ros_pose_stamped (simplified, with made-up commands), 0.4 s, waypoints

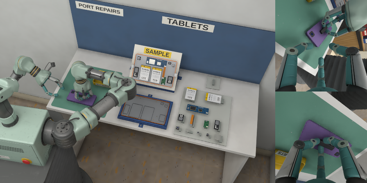R 431 -162 29, 1 2 -100, 12 99 2, 13, tips 0 -12 145, 13 7 145, -14 7 146. L 428 -26 68, -16 -78 -60, -12 -59 80, 51, tips 0 33 147, 29 -17 147, -29 -17 147. Base. Camera -597 -644 1499, 60 10 -79, 17 -99 0
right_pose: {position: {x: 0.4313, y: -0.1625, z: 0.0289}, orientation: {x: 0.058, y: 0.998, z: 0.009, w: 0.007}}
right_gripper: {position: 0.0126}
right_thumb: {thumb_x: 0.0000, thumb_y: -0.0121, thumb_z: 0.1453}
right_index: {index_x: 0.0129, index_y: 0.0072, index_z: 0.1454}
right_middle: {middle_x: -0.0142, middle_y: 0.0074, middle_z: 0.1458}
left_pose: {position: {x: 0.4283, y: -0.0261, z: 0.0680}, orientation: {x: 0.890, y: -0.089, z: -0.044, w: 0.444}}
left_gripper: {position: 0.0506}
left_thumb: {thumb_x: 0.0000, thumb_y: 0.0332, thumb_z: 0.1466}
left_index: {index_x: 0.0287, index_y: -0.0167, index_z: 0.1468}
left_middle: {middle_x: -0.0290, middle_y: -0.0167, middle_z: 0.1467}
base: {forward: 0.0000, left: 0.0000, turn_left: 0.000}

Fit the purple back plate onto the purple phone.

right_pose: {position: {x: 0.4310, y: -0.1624, z: 0.0297}, orientation: {x: 0.054, y: 0.998, z: 0.014, w: 0.005}}
right_gripper: {position: 0.0227}
right_thumb: {thumb_x: 0.0000, thumb_y: -0.0178, thumb_z: 0.1456}
right_index: {index_x: 0.0168, index_y: 0.0095, index_z: 0.1458}
right_middle: {middle_x: -0.0181, middle_y: 0.0099, middle_z: 0.1460}
left_pose: {position: {x: 0.4284, y: -0.0257, z: 0.0678}, orientation: {x: 0.891, y: -0.090, z: -0.045, w: 0.443}}
left_gripper: {position: 0.0509}
left_thumb: {thumb_x: 0.0000, thumb_y: 0.0323, thumb_z: 0.1465}
left_index: {index_x: 0.0296, index_y: -0.0176, index_z: 0.1469}
left_middle: {middle_x: -0.0293, middle_y: -0.0169, middle_z: 0.1468}
base: {forward: 0.0002, left: 0.0005, turn_left: 0.000}
